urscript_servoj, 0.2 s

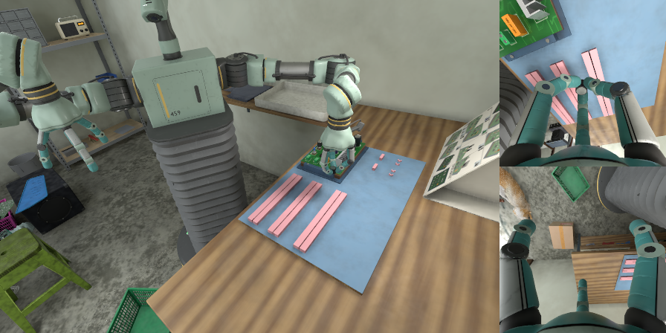R joints 111 59 -75 122 -119 144 104, 354 -281 318, 0 0 -100, 0 100 0, 142, tips 0 -82 147, 71 41 147, -71 41 147. L joints 80 66 -76 105 -133 117 42, 455 395 126, 1 0 -100, 73 68 1, 11, tips 0 10 145, 12 -5 145, -15 -9 147. Torso joints 337. Base. Camera 996 19 624, -79 16 -59, 28 95 -12
servoj([1.9296, 1.0222, -1.3058, 2.1314, -2.0708, 2.5055, 1.8081]) # right
rq_move(0) # right
set_thumb([0.000, -0.082, 0.147]) # right
set_index([0.071, 0.041, 0.147]) # right
set_middle([-0.071, 0.041, 0.147]) # right
servoj([1.3969, 1.1580, -1.3273, 1.8290, -2.3135, 2.0434, 0.7268]) # left
rq_move(236) # left
set_thumb([0.000, 0.010, 0.145]) # left
set_index([0.012, -0.005, 0.145]) # left
set_middle([-0.015, -0.009, 0.147]) # left
set_torso([0.337])
set_base([0.000, 0.000, 0.0000])

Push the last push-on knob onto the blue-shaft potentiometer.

servoj([1.9290, 1.0221, -1.3065, 2.1312, -2.0719, 2.5050, 1.8081]) # right
servoj([1.3342, 1.3642, -1.2867, 2.0810, -2.2537, 2.0065, 0.7971]) # left
rq_move(254) # left
set_thumb([0.000, -0.002, 0.139]) # left
set_index([-0.007, -0.001, 0.135]) # left
set_middle([0.007, 0.005, 0.132]) # left
set_base([0.000, 0.000, -0.0002])
